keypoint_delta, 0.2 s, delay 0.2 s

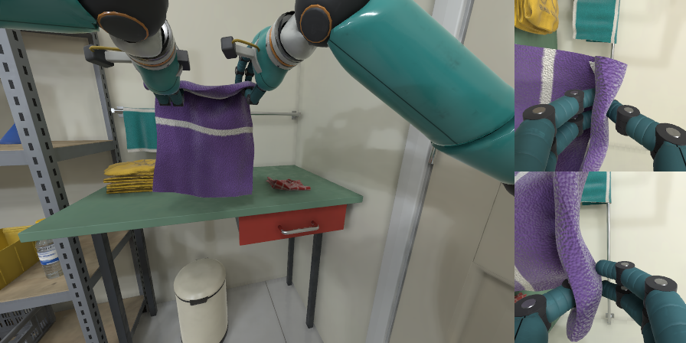R -29 -96 422, -45 12 89, -6 -99 10, 0, tips 0 -10 143, 12 4 145, -12 4 145. L -174 -82 391, -27 13 95, -4 -99 12, 0, tips 0 11 143, 12 -5 146, -12 -5 145. Base. Head -14 14. Camera 1086, 0 24 97, 100 0 0

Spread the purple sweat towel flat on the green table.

R501535502500506499500506500t500515493i500486493m500486493 L501539502501505499501505498t500483492i500515493m500513493
